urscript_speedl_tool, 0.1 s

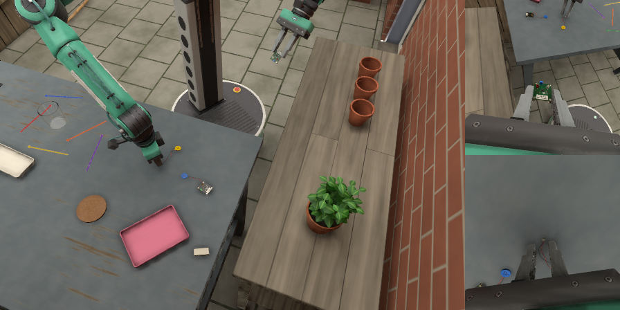R -246 876 557, 10 99 4, -46 1 89, 20. L 158 688 865, -48 71 -51, -73 0 69, 29. Camera 902, 0 84 55, 100 0 0

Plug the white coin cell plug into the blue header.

speedl(in_tool([-0.087, 0.027, -0.040, 0.01, 0.10, 0.13]), a=5) # right
rq_move(161) # right
speedl(in_tool([0.000, 0.000, 0.000, 0.00, 0.00, 0.00]), a=5) # left
rq_move(211) # left
